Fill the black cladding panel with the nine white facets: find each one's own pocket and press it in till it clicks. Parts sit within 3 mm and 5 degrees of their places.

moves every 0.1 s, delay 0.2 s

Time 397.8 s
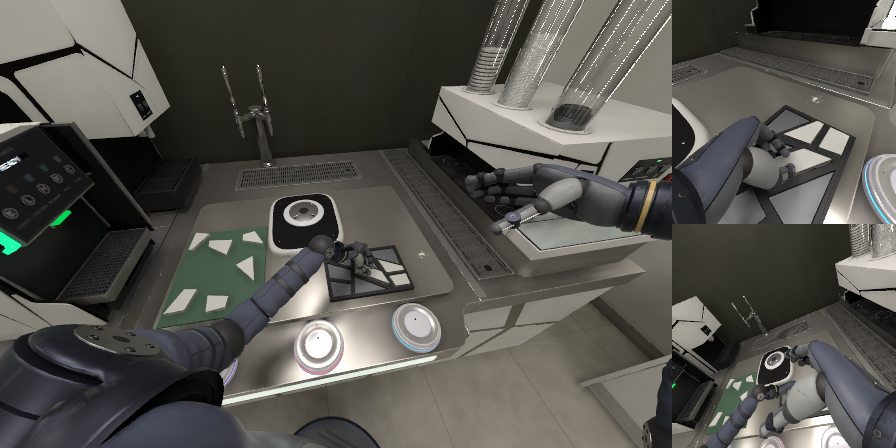C544 R562556315413547513515502599096t515488623i521606624m504606625r487607622l472604602e616603245 L533661357550584476458500409001t516465623i516443624m506456573r490460565l479461559e444631289

L500503500t500493498i501506498m500500497r500500497l500499498
Lt499491497i501508497m500500497r500500497l501500497
Lm500500497r500500497l501500497
L499500501m500500497r500500497l501499498
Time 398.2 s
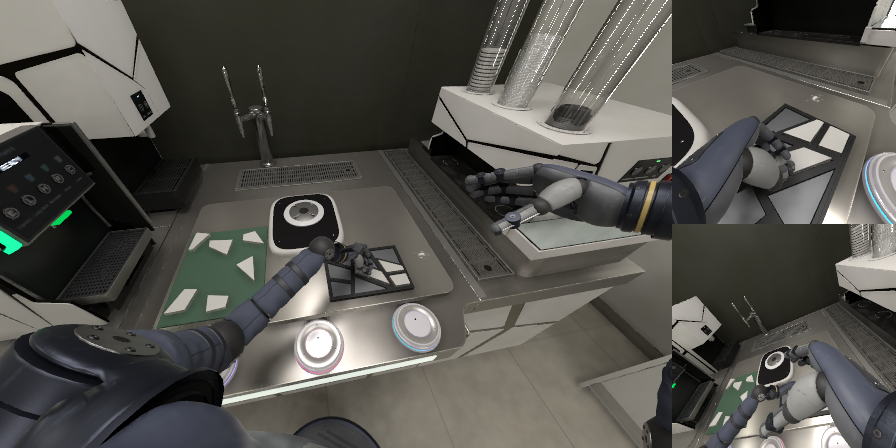C544 R562556315413547513515502599096t515488623i521606624m504606625r487607622l472604602e616603245 L533661357549584476457499410000t517460622i517448623m507456571r490460563l479460557e444631289

L494488503501502503500m500500497l500500498
L487475506502505507500t499495499r500500498l500500498
L474468511503508510500t499505501i499494501m500501500r500500501l501500500
L462470514502509512500t499522503i498477503m500500502r500500502l501501502
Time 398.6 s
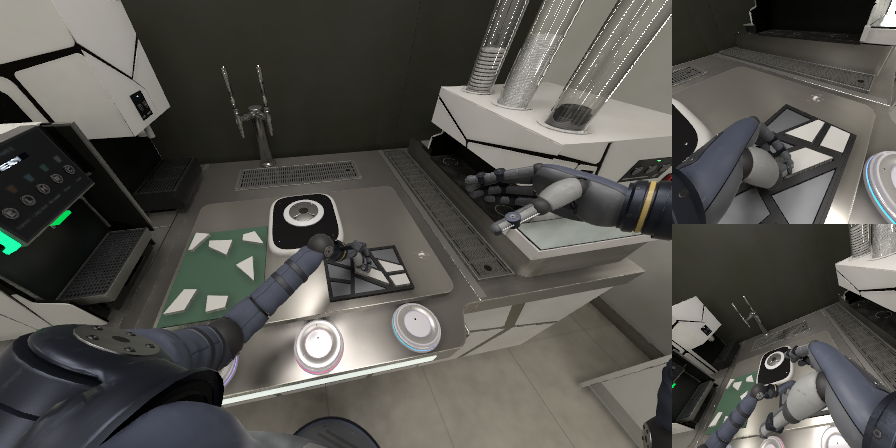C544 R562556315413547513515502599096t515488623i521606624m504606625r487607622l472604602e616603245 L530657358545586476455499411000t516460622i517448623m507456568r490460560l479460555e442629292

L454476517502509512500t499533503i498466503m500499504r500500506l500501504
L452482518502510511500t500529501i499471501r500499504l500501504
L450486519503510511500m500500504r500499503
L450488519504510511500t500506499r500500501
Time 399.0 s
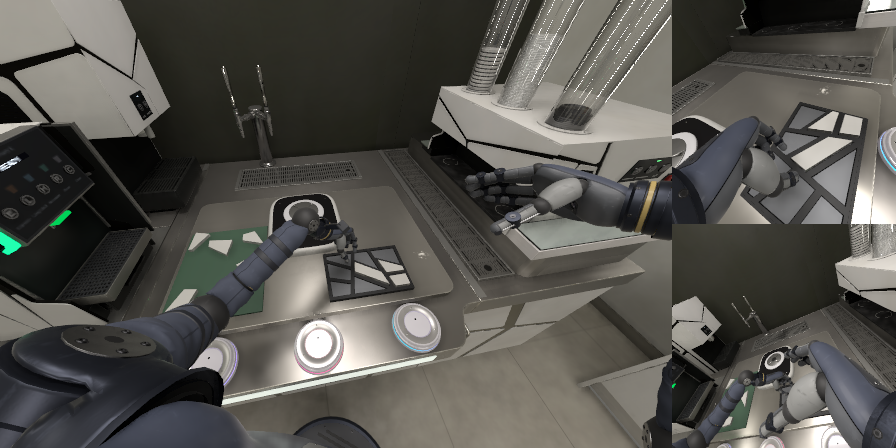C544 R562556315413547513515502599096t515488623i521606624m504606625r487607622l472604602e616603245 L511647365526593475444493418037t515488625i515417626m507456571r490460565l479461558e432620301

L450491518504510511500
L450494518505511510500
L449495518507511509500
L448497518508510509500
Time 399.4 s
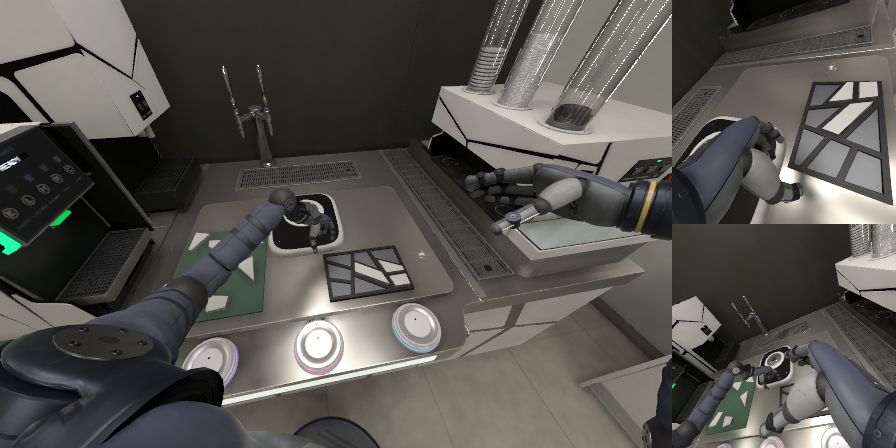C544 R562556315413547513515502599096t515488623i521606624m504606625r487607622l472604602e616603245 L489643373507597479433489426046t515495624i515412625m507456574r490460566l479461559e421611306

L448499517509510508500
L449500517511510507500
L449502517512510507500
L448503517513510507500
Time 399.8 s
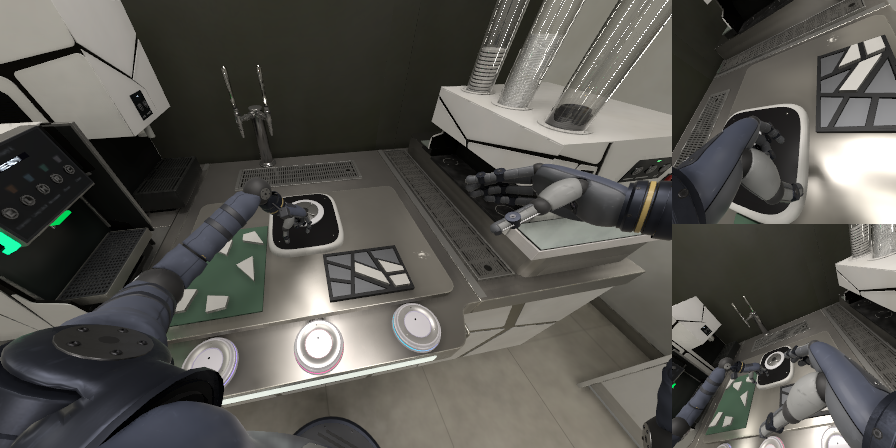C544 R562556315413547513515502599096t515488623i521606624m504606625r487607622l472604602e616603245 L467642382494599492424490436046t515495624i515412625m507456574r490460566l479461559e411605304

L448506516514510507500
L448508516516510507500
L449511515516510506500
L450515515516509506500
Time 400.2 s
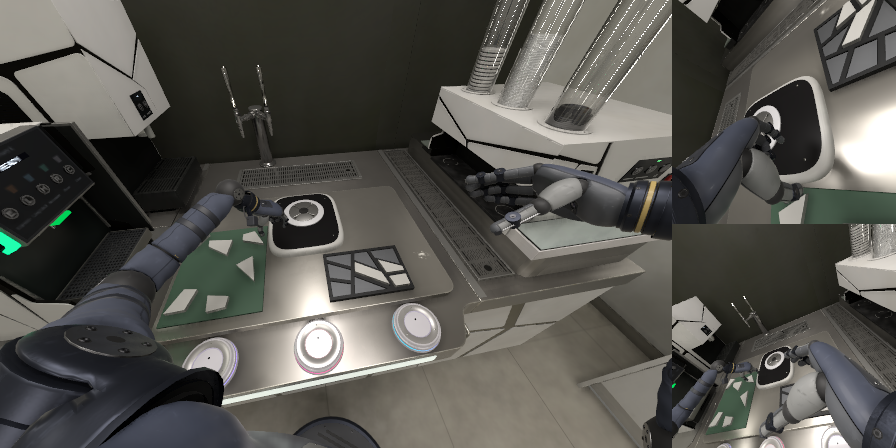C544 R562556315413547513515502599096t515488623i521606624m504606625r487607622l472604602e616603245 L444644390484598515416494446046t515495624i515412625m507456574r490460566l479461559e401601299

L452521515517509506500
L457526513516509505500
L471525508513507504500
L486521504509505504500
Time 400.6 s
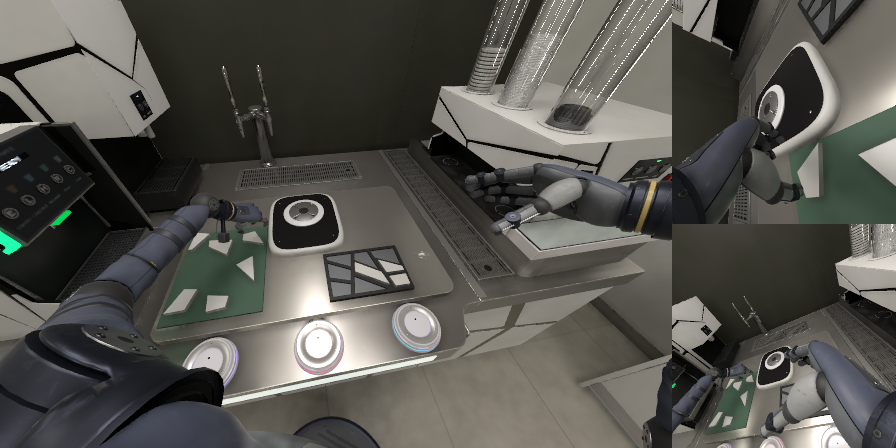C544 R562556315413547513515502599096t515488623i521606624m504606625r487607622l472604602e616603245 L424652397481590539410499457046t515495624i515412625m507456574r490460566l479461559e397601293

L496512501505503503500
hold
L500500499
hold
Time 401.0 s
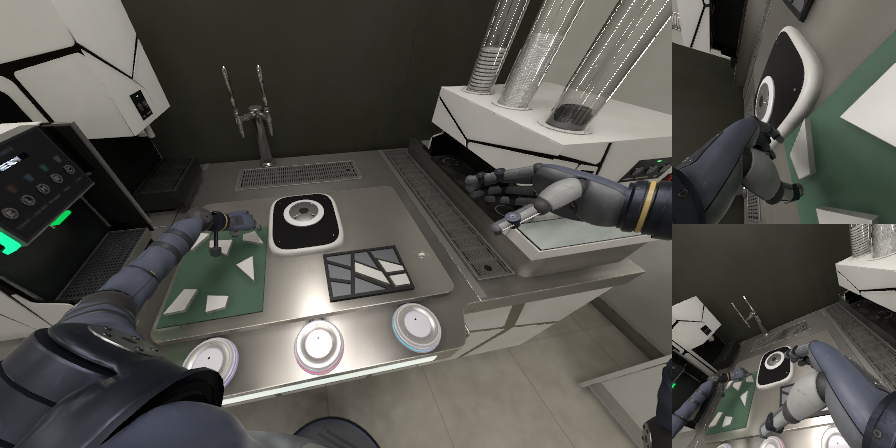C544 R562556315413547513515502599096t515488623i521606624m504606625r487607622l472604602e616603245 L420658398480585548408500462046t515495624i515412625m507456574r490460566l479461559e398604291

L500501500
L501508500500501499500
L502515500t500494500i500505500
L501515500t500493500i500506500
L500512500i500506500
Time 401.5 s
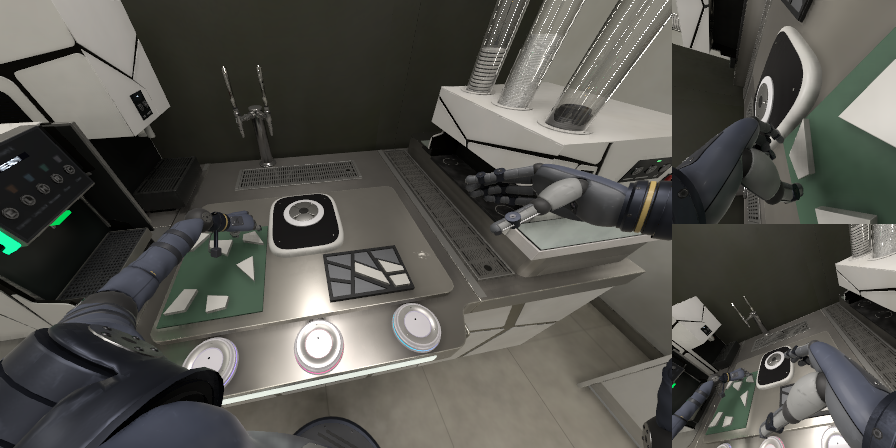C544 R562556315413547513515502599096t515488623i521606624m504606625r487607622l472604602e616603245 L420660398481586548407500462045t515494624i515412625m507456574r490460566l479461559e400606292

L500508499t500495500i500506500
L500504499t500501500i500506500
L500502500t500498500i500503500
Lt501493500i501507500m500500498r500500498l500500499
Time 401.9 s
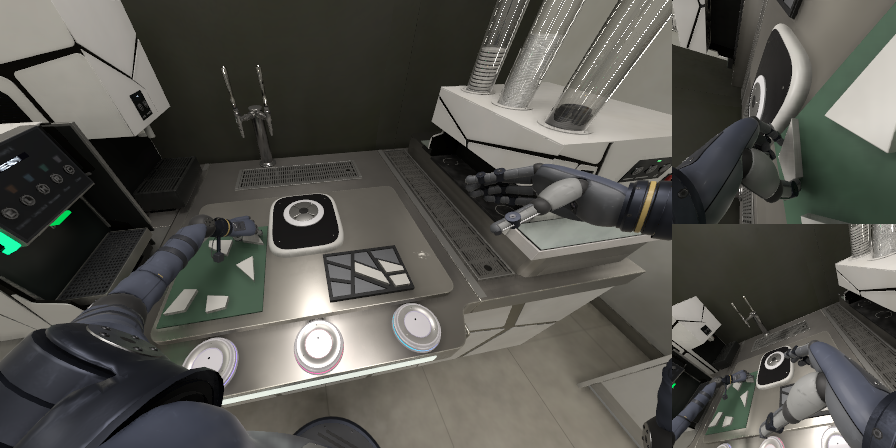C544 R562556315413547513515502599096t515488623i521606624m504606625r487607622l472604602e616603245 L420665398481586548407501462036t515489624i515418625m507456574r490460566l479461559e401607292

Lt502487499i502512499m500500497r500500497l500500497
L500500500t502487499m500500497
L500497499t501486499i501514499m500500497r500500497l501499497
L500493499m500500497r500500497
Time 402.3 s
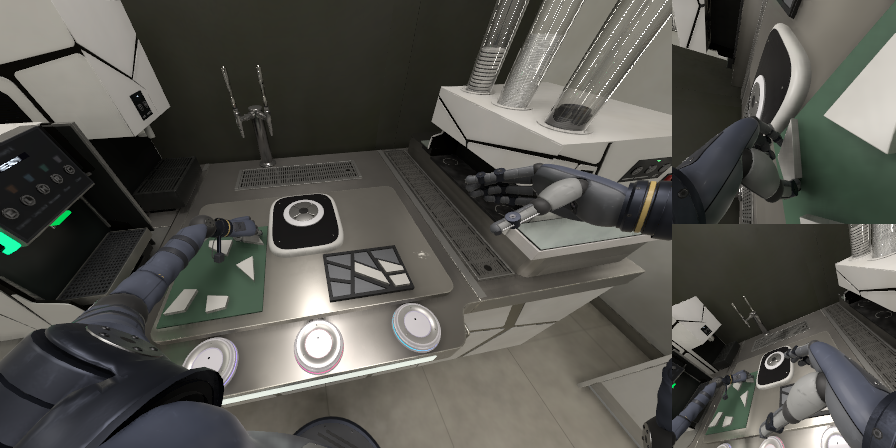C544 R562556315413547513515502599096t515488623i521606624m504606625r487607622l472604602e616603245 L420665399481586548407500462035t515488624i515420625m507456572r491460563l479461557e401607292

L500486500m500500497l501499498
L500483500m500500497r499500497l500500498
L500488500
L500495500m500500497r500499497l500500498
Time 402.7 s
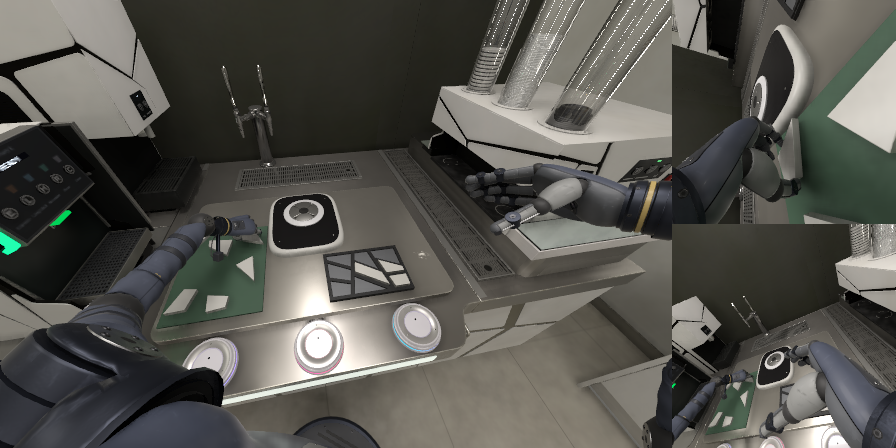C544 R562556315413547513515502599096t515488623i521606624m504606625r487607622l472604602e616603245 L420661398481586548407500462035t515488624i515420626m507456568r491460560l479460554e399605291

hold
Lm500500497l500499498
hold
Lm500499498r499499499l500499499
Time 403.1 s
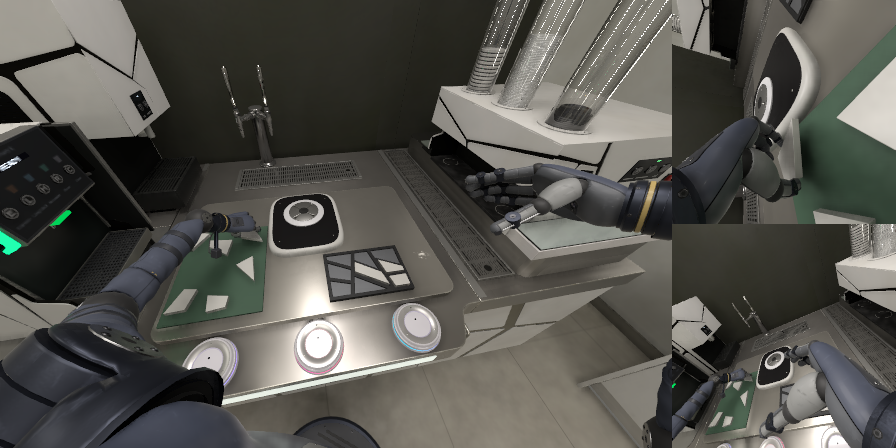C544 R562556315413547513515502599096t515488623i521606624m504606625r487607622l472604602e616603245 L420659398481586548407500462035t515488624i515420626m507456565r491459557l479460552e399605291

L502492499
L506479499500501500500
L518473496500502500500r500498499l500499500
L536479491499503500500
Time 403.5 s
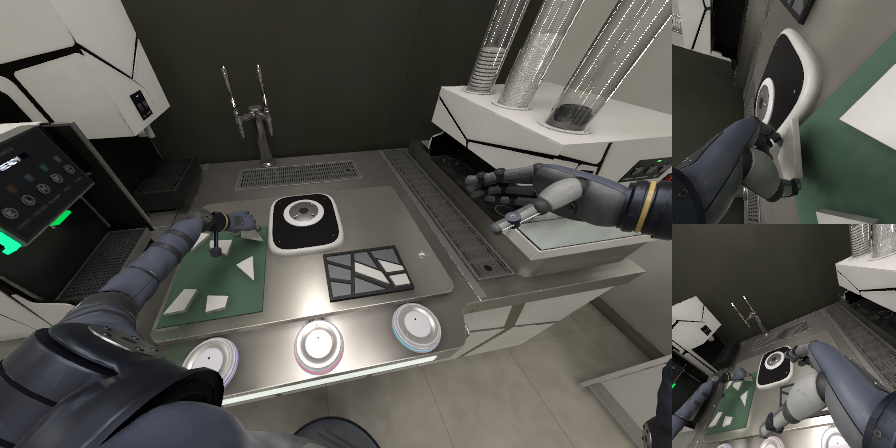C544 R562556315413547513515502599096t515488623i521606624m504606625r487607622l472604602e616603245 L421655398481586548407500463035t515488624i515420626m507455562r490458556l478459551e398603291

L550487488499503500500
L555491488500503500500
L556494488500504499500
L555496487500504499500
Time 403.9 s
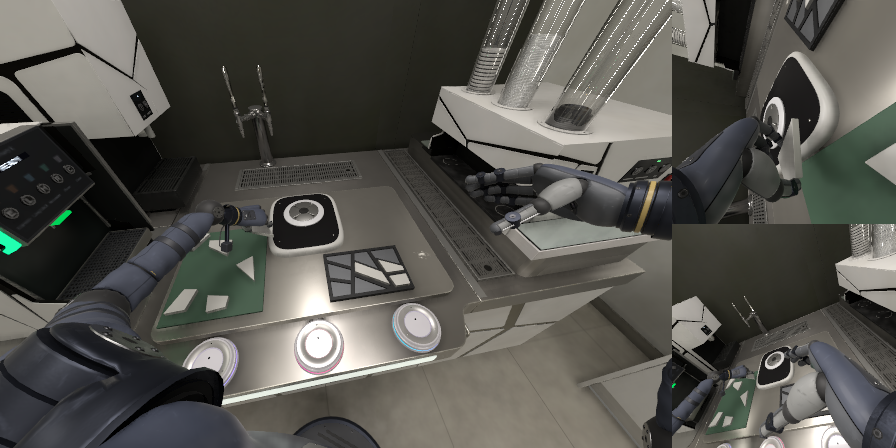C544 R562556315413547513515502599096t515488623i521606624m504606625r487607622l472604602e616603245 L440648394483586548406500467035t515488624i515420626m507455562r490457556l478458551e397603291

L554497487500504500500e519516506
L554499487500504500500
L555499488500504499500
L555500488500504499500
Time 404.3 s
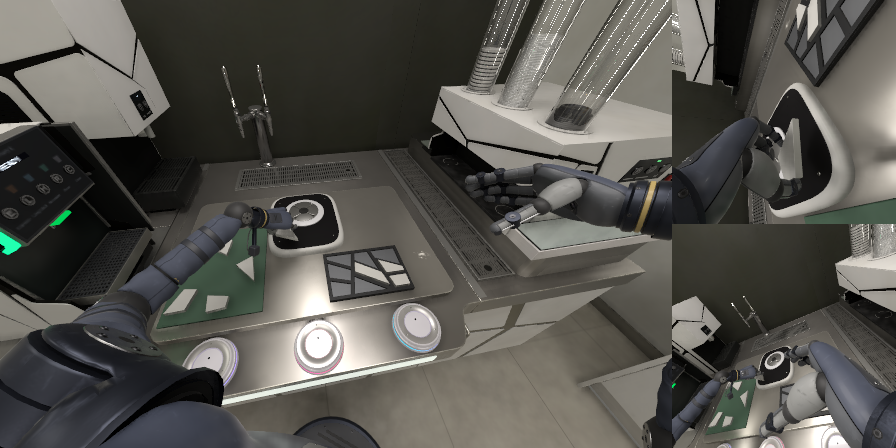C544 R562556315413547513515502599096t515488623i521606624m504606625r487607622l472604602e617603245 L463647388486586549404500472035t515488624i515420626m507455562r490457556l478458551e405609294

L555501487500503500500
L555502487500503500500
L555502487500504500500
L555504488500504500500
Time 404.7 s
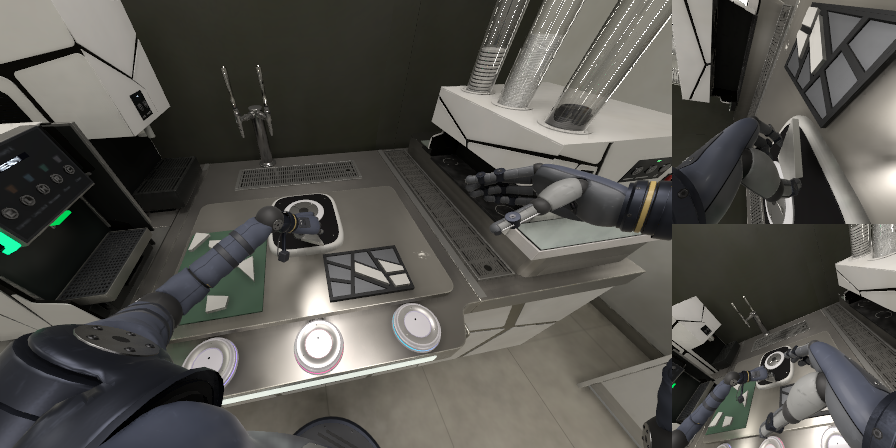C544 R562556315413547513516502599096t515488623i521606624m504606625r487607622l472604602e616603245 L487648383489586550403500477035t515488624i515420626m507455562r490457556l478458551e417616297

L554506488499504500500
L554507487499504499500
L553510487500504499500e540512501
L552514487500503500500
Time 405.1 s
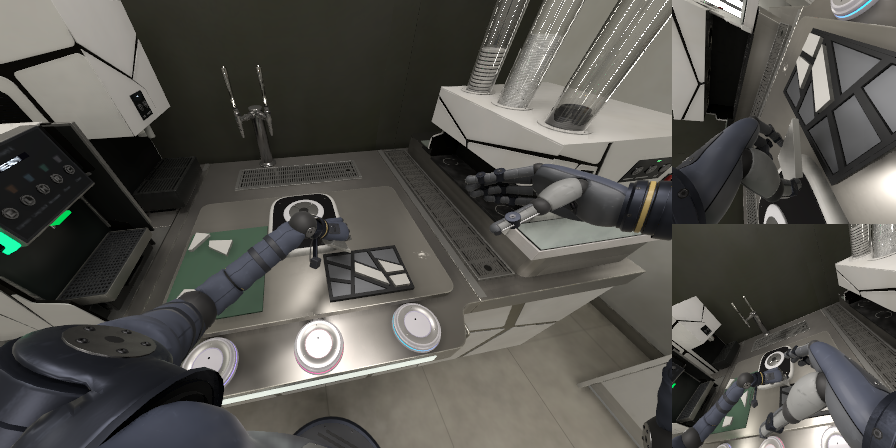C544 R562556315413547513516502599096t515488623i521606624m504606625r487607622l472604602e616603245 L510650378492587549402500483035t515488624i515420626m507455562r490457556l478458551e432621301

L543516490500503500500
L527516494
L512513497500502500500
L503506499
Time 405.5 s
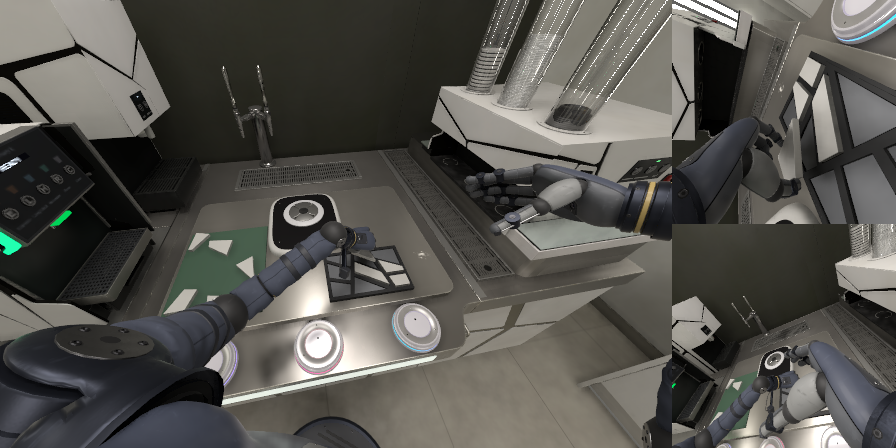C544 R562557315413547513515502599096t515488623i521606624m504606625r487607622l472604602e616603245 L528657374493587550401500487035t515488624i515420626m507455562r490457556l478458551e445624300

hold
hold
hold
L500504499
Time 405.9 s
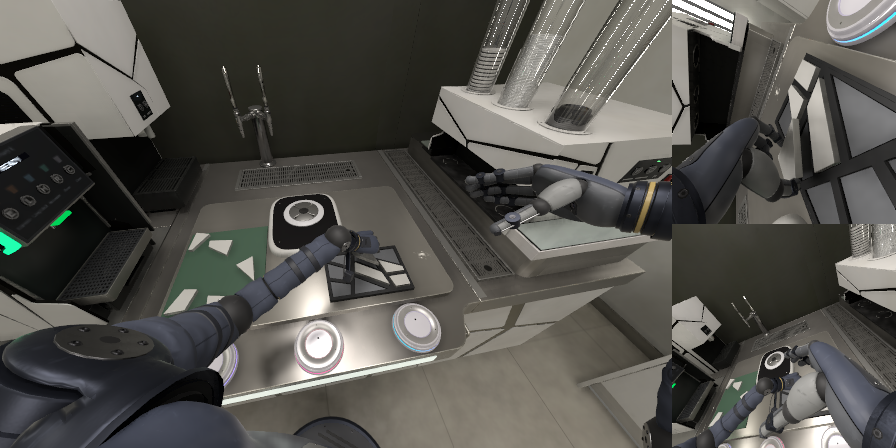C544 R562557315413547513515502599096t515488623i521606624m504606625r487607622l472604602e617603245 L529659373494587550401500488035t515488624i515420626m507455562r490457556l478458551e447625300

L500508499
L499509499
L499507499
L500505499
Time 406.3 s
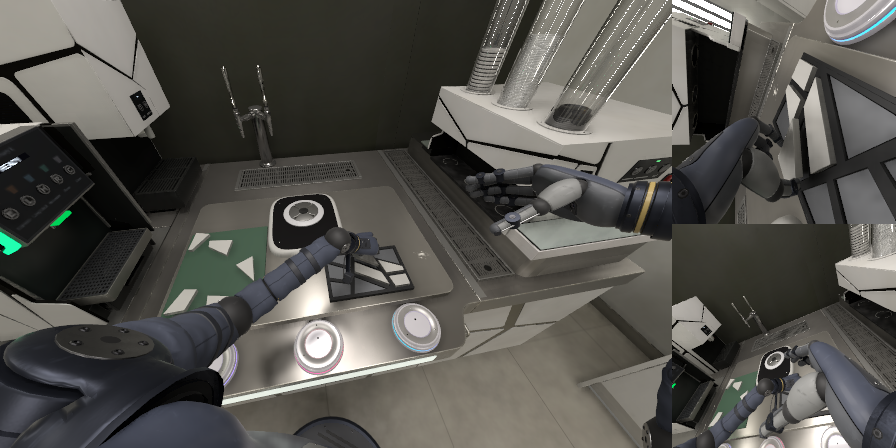C544 R562557315413547513515502599096t515488623i521606624m504606625r487607622l472604602e616603245 L529661373494587550401500488035t515488624i515420626m507455562r490457556l478458551e446625299

L501504500t500489499i501510499
Lt500496500i500503500
L500501500t500501500i500499500
Lt500502500i500498500
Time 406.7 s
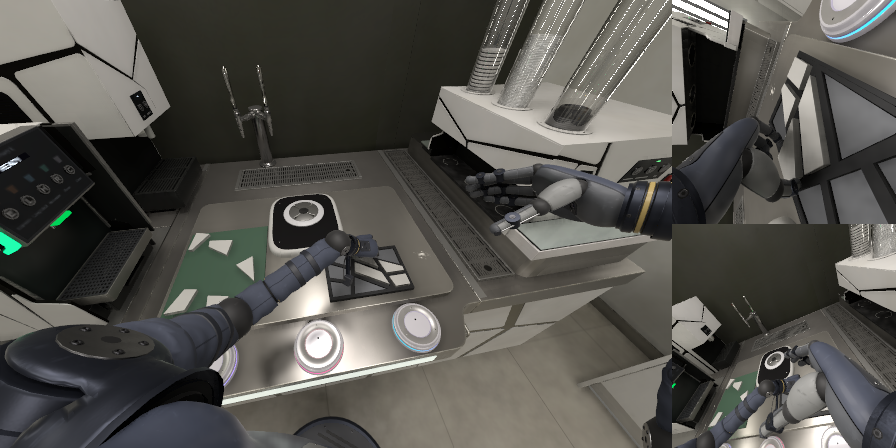C544 R562557315413547513515502599096t515488623i521606624m504606625r487607622l472604602e616603245 L529663373494587550401500488036t515488624i515420626m507455562r490457556l478458551e447625299

Lt500503500i500497500
Lt500503500
Lt500502500i500498500m500500501
L499494500t501500500m500501505r500501502l500500503
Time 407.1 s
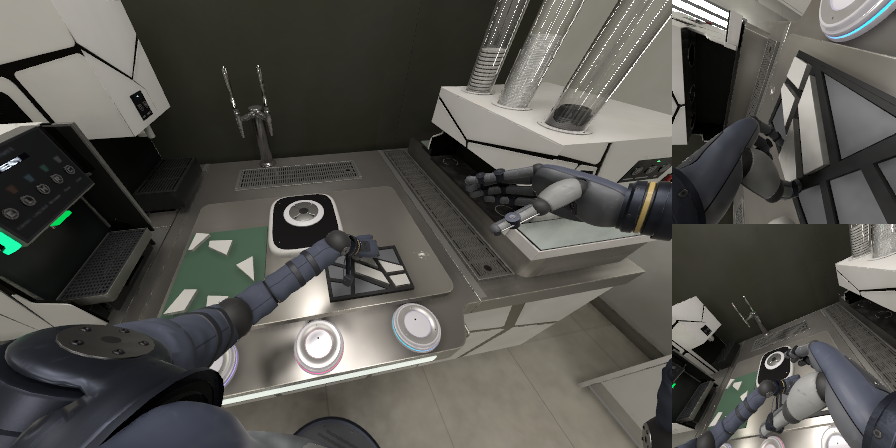C544 R562557315413547513515502599096t515488623i521606624m504606625r487607622l472604602e616603245 L529663373494587550401500488040t515491625i514416626m507455562r490457556l478458551e447625299

L499488500t500496500i500503500m500501512r500503510l501503509
L500488498t500488500i500511500r500503510l501503508
L501493496
L500499497500499500500t500490500i500511500
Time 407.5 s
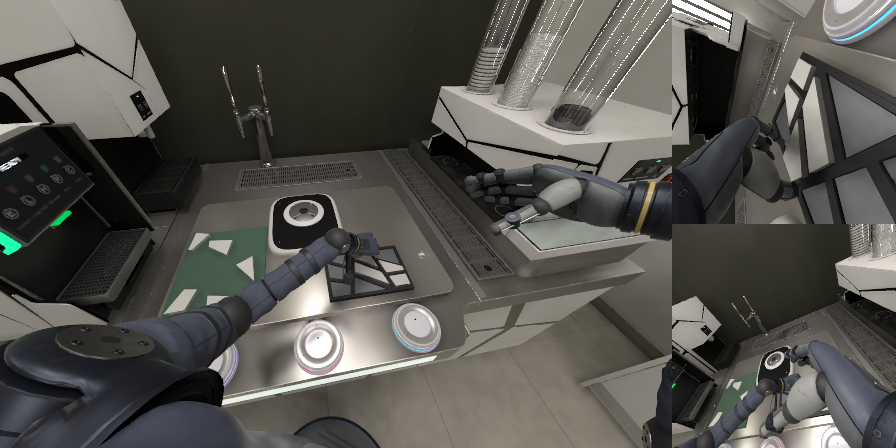C544 R562557315413547513515502599096t515488623i521606624m504606625r487607622l472604602e616603245 L529659373494587550401500488034t515487625i514420626m507456573r490460564l479461558e446625300

L500502499t500496500
L500504500t500498500
L500505500i500502500
L500506500t501496499i501506499m499500499r500500499
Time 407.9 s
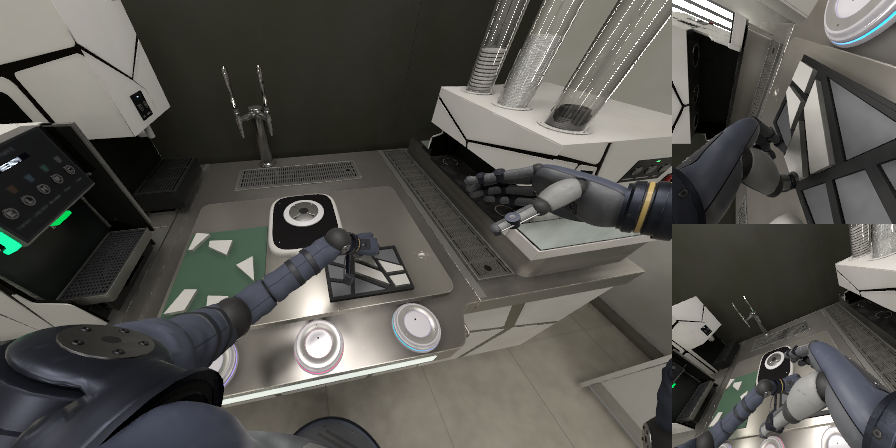C544 R562557315413547513515502599096t515488623i521606624m504606625r487607622l472604602e616603245 L529660372494587550401500487020t515478625i515430626m507456574r490460566l479461560e446625299

L500505500t500497500i500501500m499500500r500499500
L500504500r500500501
Lt501497500i500498500r500500501
L500504500
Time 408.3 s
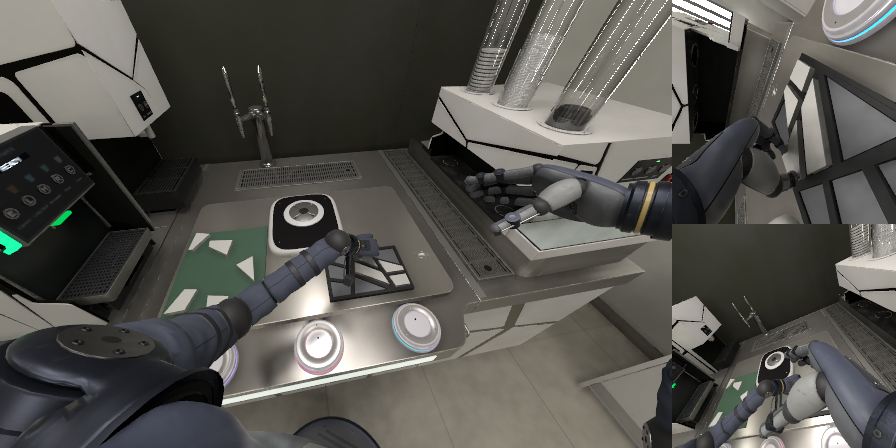C544 R562557315413547513515502599096t515488623i521606624m504606625r487607622l472604602e616603245 L529661373494586550401500487018t514477625i515432626m506456574r490460566l479461560e446626299

hold
L499502500499500500500t502497500
L491492501497497500500
L481482503495493499500t502502500i500494500
L466477506494489498500t500513500i500487500
L453480507493487498500t500517500i500484500
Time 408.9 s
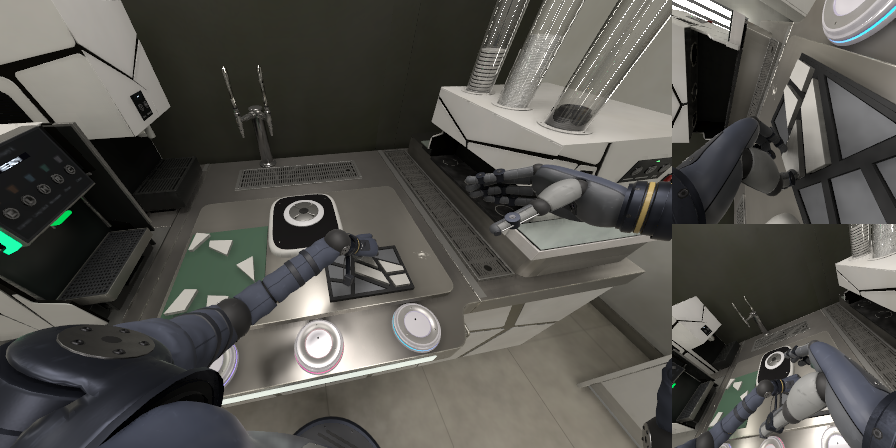C544 R562557315413547513515502599096t515488623i521606624m504606625r487607622l472604602e616603244 L526659372492588547401500484016t516474625i515431625m506456574r490460566l479461560e444625299

L447484507492486498500t499514500i500489500
L446488507492486497500
L446491508492486497500
L446493508492486497500e474494493
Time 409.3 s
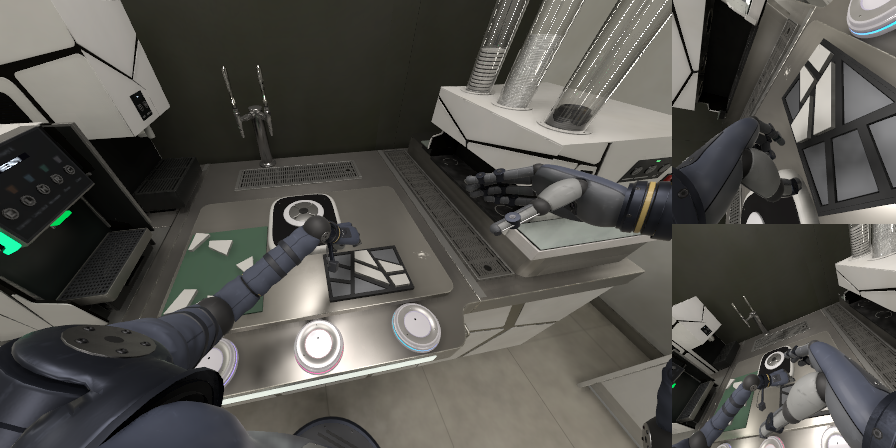C544 R562557315413547513515502599096t515488623i521606624m504606625r487607622l472604602e616603245 L507651375488592536406501465041t515491625i515414626m506456574r490460566l479461560e432623298

L445494508493486497500e475494492
L445495508493487496500e474493492
L445496508493487496500e475492492
L444498508493486496500
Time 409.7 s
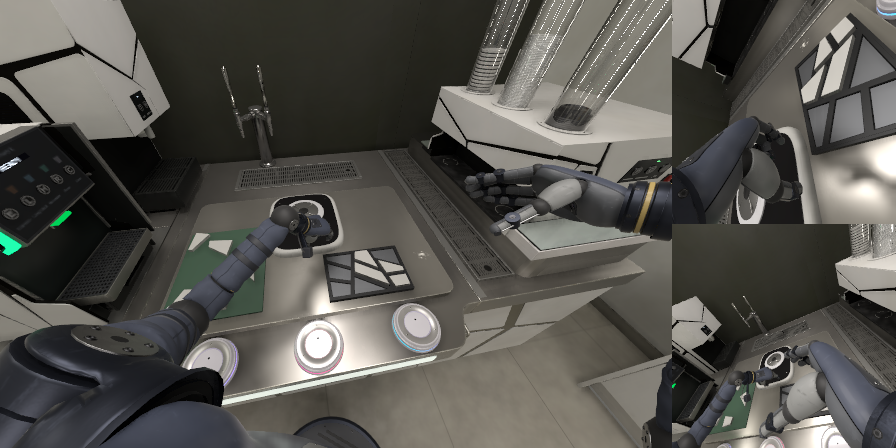C544 R562557315413547513515502599096t515488623i521606624m504606625r487607622l472604602e616603245 L483648378486596523415501447043t515493625i515414625m506456574r490460566l479461560e420620295

L444499508494486495500
L445499507494486495500
L445499507494486495500
L444501507494486494500
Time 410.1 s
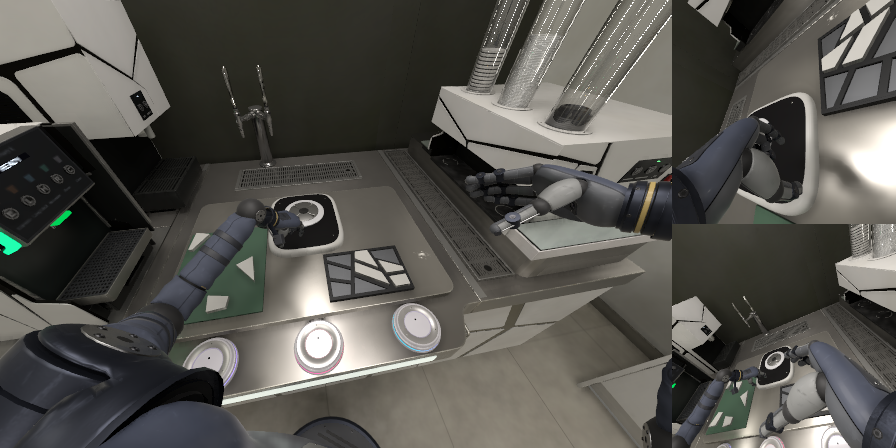C544 R562557315413547513515502599096t515488623i521606624m504606625r487607622l472604602e616603245 L460648381491599511428501431043t515493625i515414625m506456574r490460566l479461560e411616291

L444502508495486494500
L444503507496487494500
L444504507496487494500
L444505507496486493500
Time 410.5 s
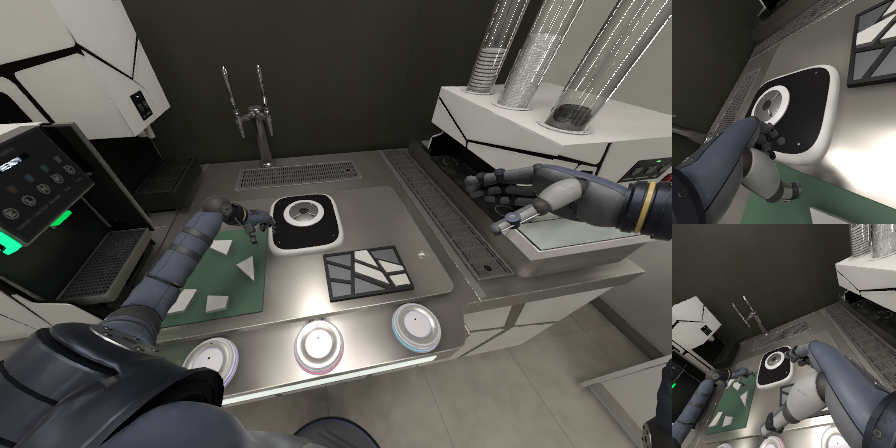C544 R562557315413547513515502599096t515488623i521606624m504606625r487607622l472604602e616603245 L436648384498600502443500418043t515493625i515414625m506456574r490460566l479461560e404612288

L445507507496486493500
L445509506497486493500
L445512506497486493500
L449516506498487493500
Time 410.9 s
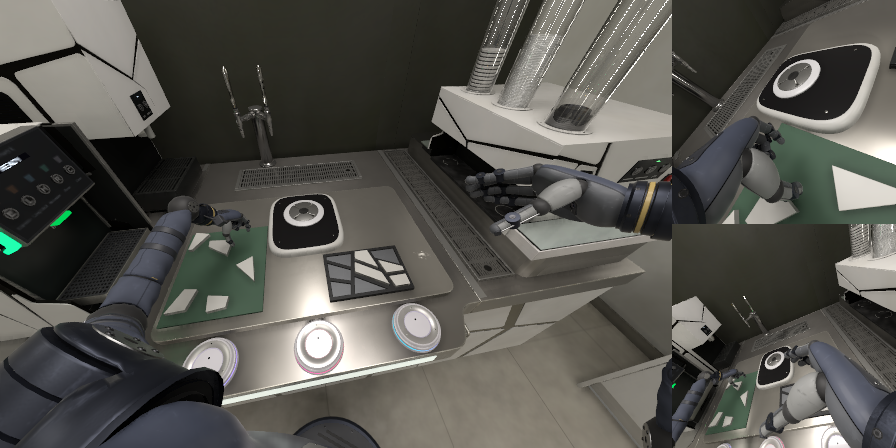C544 R562557315413547513515502599096t515488623i521606624m504606625r487607622l472604602e616603245 L413651387509599496461500408043t515493625i515414625m506456574r490460566l479461560e401609289

L464516505499489495500
L480515502499492497500
L493509500499496499500
L499503500
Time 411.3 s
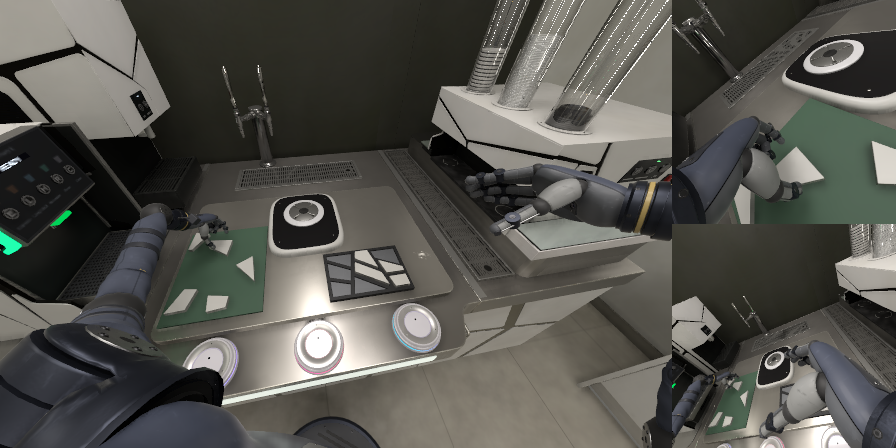C544 R562557315413547513516502599096t515488623i521606624m504606625r487607622l472604602e617603244 L395657389520598496478501402043t515493625i515414625m506456574r490460566l479461560e402607293

hold
hold
hold
hold
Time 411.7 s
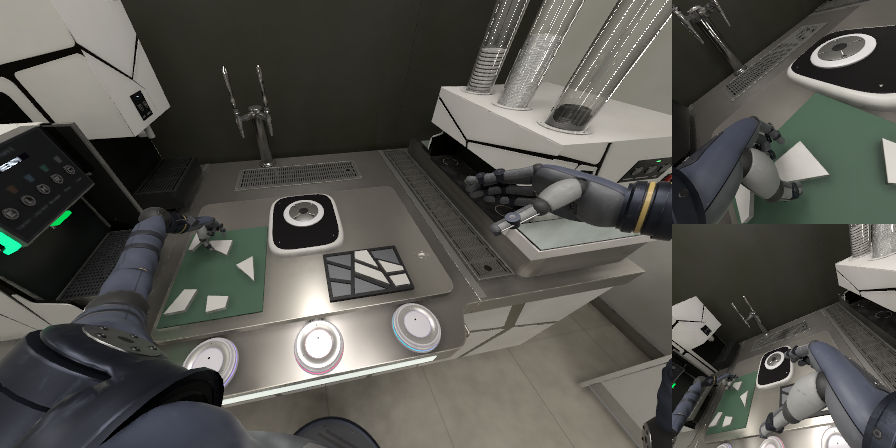C544 R562557315413547513515502599096t515488623i521606624m504606625r487607622l472604602e616603245 L394659389520598496480500402043t515493625i515414625m506456574r490460566l479461560e402607293

L500507500
L500514500t500497500i500504500
L501515500t500496500
L501512501i500505500
L500508500t500497500i500505500
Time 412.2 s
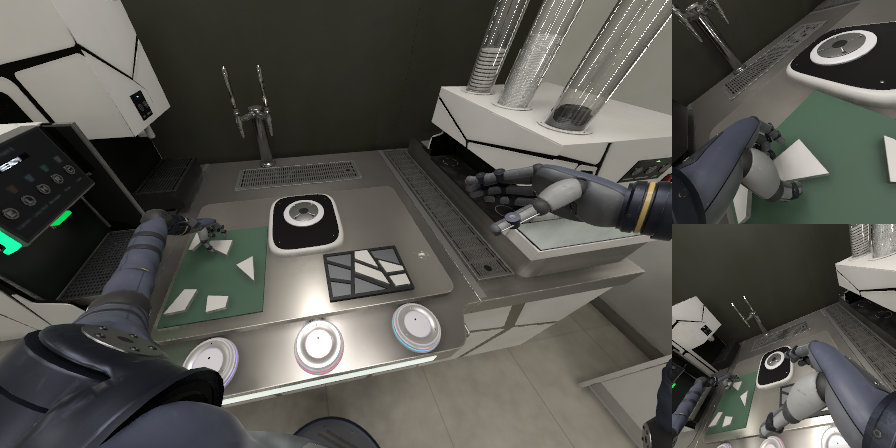C544 R562557315413547513515502599096t515488623i521606624m504606625r487607622l472604602e616603245 L394662389520598496480500402040t515491625i515416626m506456574r490460566l479461560e403607294

L500504500t500497500i500505500
Lt500497500i500505500
Lt501497500i500505500
Lt501499500i500502500
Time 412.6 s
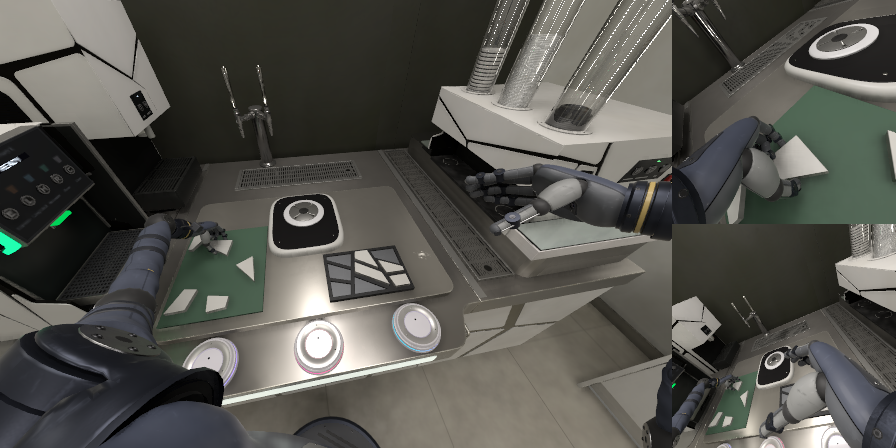C544 R562557315413547513515502599096t515488623i521606624m504606625r487607622l472604602e616603245 L394665389520598496480500402034t515488625i515422626m506456574r490460566l479461560e404608295

L500499500t501495499i501507499m500500499r500500498l500500499
L500496499t501489499i501511498m501500497r500500497l500500497
L500492499t500487499i501513498r500500497l501500497
L500486500t500486498i501514498m500500497r500500497
L500483500t500486498m500500497r500500497l501499498
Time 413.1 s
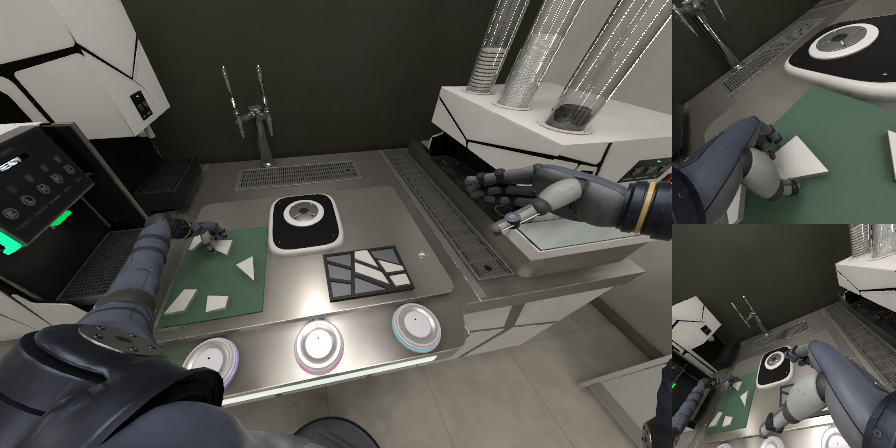C544 R562557315413547513515502599096t515488623i521606624m504606625r487607622l472604602e616603244 L394664389520598496480500402032t515487624i515424625m506456572r490460564l479461558e404608294

L500488500t501486498m500500497r500500497l500500498
Lm500500497r500500497l500500498
Lm500500497r500500497l500500498
hold
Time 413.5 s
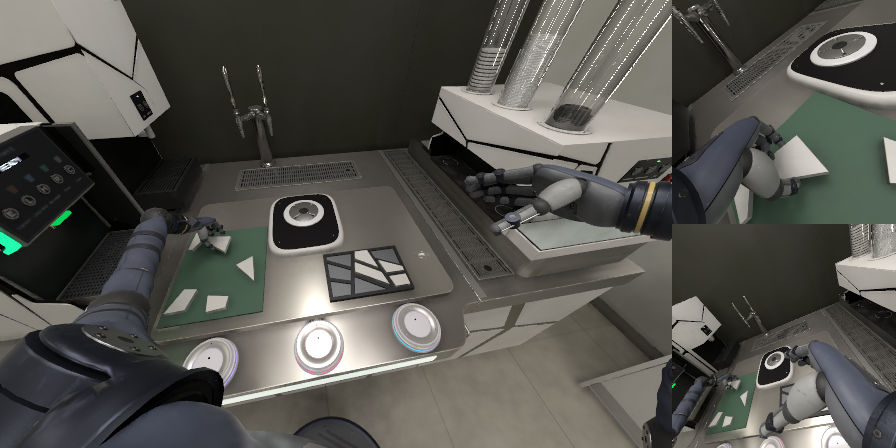C544 R562557315413547513515502599096t515488623i521606624m504606625r487607622l472604602e616603245 L394659389520598496480500402031t515486624i515424625m506456569r490460561l479460555e402607294

Lm500500497r500499498l500499498
hold
L506494499
L518485498500499499500m500499498r499499499l500499499
L532481497
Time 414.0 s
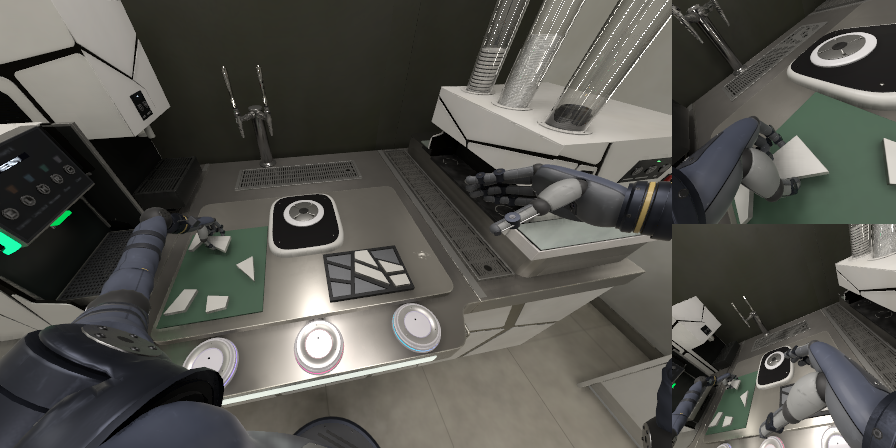C544 R562557315413547513515502599096t515488623i521606624m504606625r487607622l472604602e616603245 L394659389520598496480500402031t515486624i515424625m506456564r490459558l479460552e402607293

L546482497500499500500
L555486496500499500500r500499499
L558490496500499499500e512516493
L558493496
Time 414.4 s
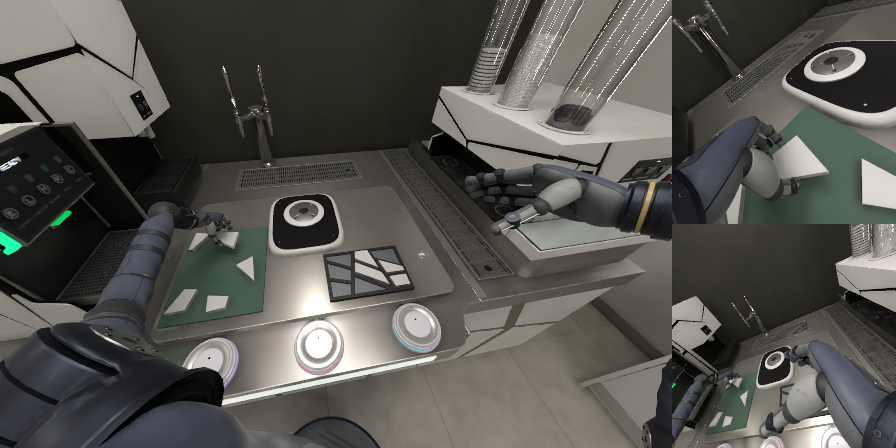C544 R562557315413547513515502599096t515488623i521606624m504606625r487607622l472604602e617603245 L410652388521598496482500402032t515486624i515424625m506455563r490459557l478459551e403611288

L558493497500499499500
L557494496
L558496496499499499500
L558497496
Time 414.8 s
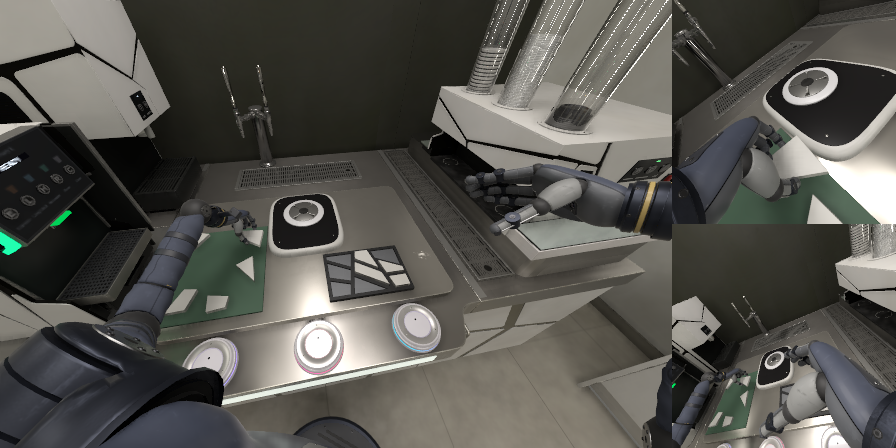C544 R562557315413547513515502599096t515488623i521606624m504606625r487607622l472604602e616603245 L434649386521598497483500401032t515486624i515424625m506455563r490458556l478459551e409617287

L558497496500499499500
L558497496
L558498496500499499500
L557499496
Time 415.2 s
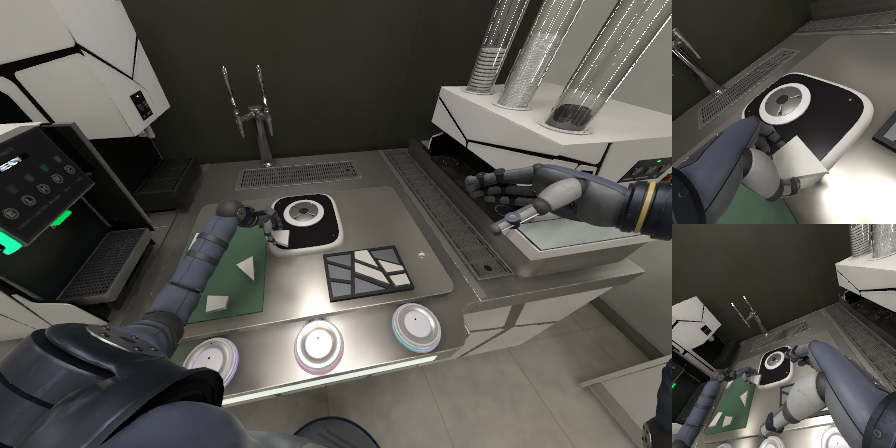C544 R562557315413547513515502599096t515488623i521606624m504606625r487607622l472604602e616603245 L459648384522597497485500401032t515486624i515424625m506455563r490458556l478459551e419622290

L558500496500499500500
L558501496500498500500
L558501496
L558502496500499499500
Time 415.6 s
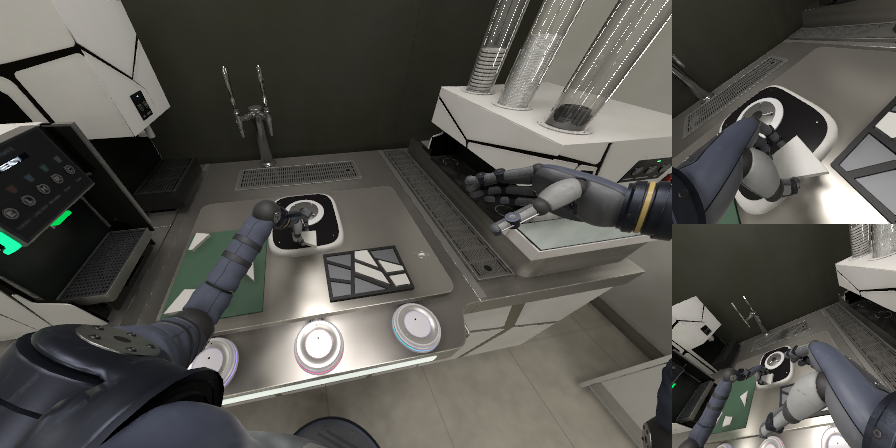C544 R562557315413547513516502599096t515488623i521606624m504606625r487607622l472604602e616603245 L484647383523597497486500401032t515486624i515424625m506455563r490458556l478459551e434626294

L558502496500499499500
L557503496
L557504496500499500500e536497508
L558506496e527491514
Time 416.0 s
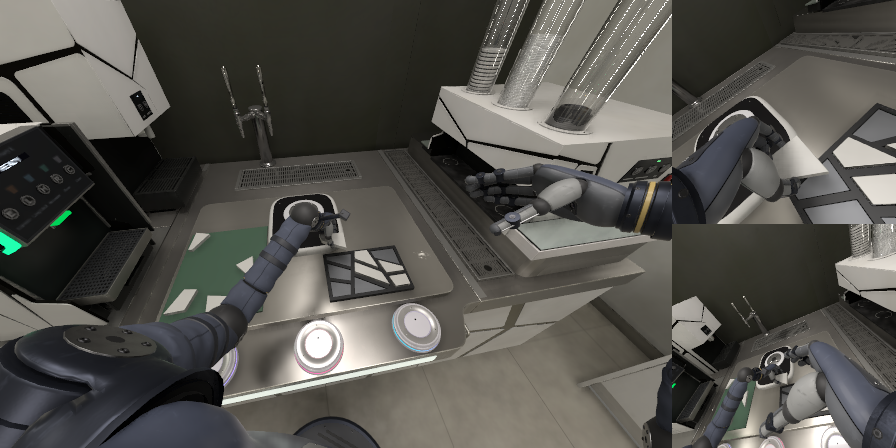C544 R562557315413547513516502599096t515488623i521606624m504606625r487607622l472604602e616603245 L509648381524597497488500401031t515486624i515424625m506455563r490458556l478459551e451627297

L558507496500499499500e521485520
L556510496500498499500e520482522
L554514497e528483516
L545516497e530489507
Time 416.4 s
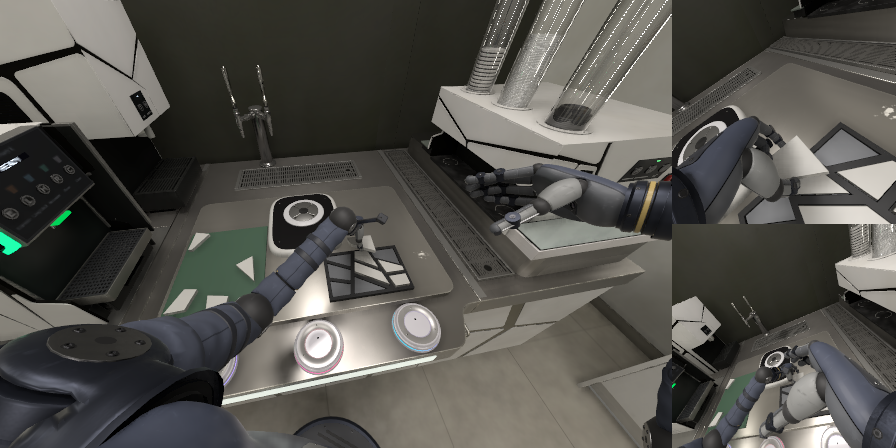C544 R562557315413547513516502599096t515488623i521606624m504606625r487607622l472604602e616603245 L533651379524597497489499401031t515486624i515424625m506455563r490458556l478459551e461621305

L529516497500499499500
L513512498
L503505500
L500501500
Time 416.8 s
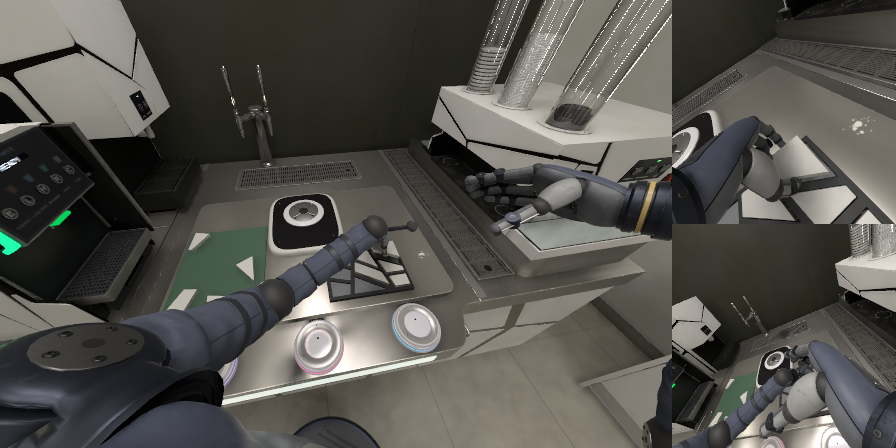C544 R562557315413547513516502599096t515488623i521606624m504606625r487607622l472604602e616603245 L549658378524597497491499400031t515486624i515424625m506455563r490458556l478459551e471618306

hold
hold
hold
hold
